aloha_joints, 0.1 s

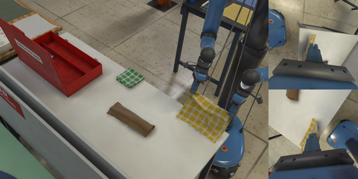R joints -28 -7 122 -8 -95 -103, 421 -72 176, 35 3 -94, -73 -62 -29, 2. L joints -11 -12 126 -5 -93 -79, 420 166 176, 36 1 -93, 93 1 36, 3. Torso joints 827. Base. Camera 1457 400 1305, -52 -46 -72, -68 74 3
[-0.196, -0.211, 2.201, -0.079, -1.632, -1.386, 0.03, -0.484, -0.125, 2.121, -0.140, -1.661, -1.801, 0.02, 0.827, 0.000, 0.000, 0.000]

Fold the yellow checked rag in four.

[-0.192, -0.190, 2.255, -0.084, -1.654, -1.394, 0.03, -0.473, -0.106, 2.176, -0.147, -1.683, -1.894, 0.03, 0.827, 0.000, 0.000, 0.000]
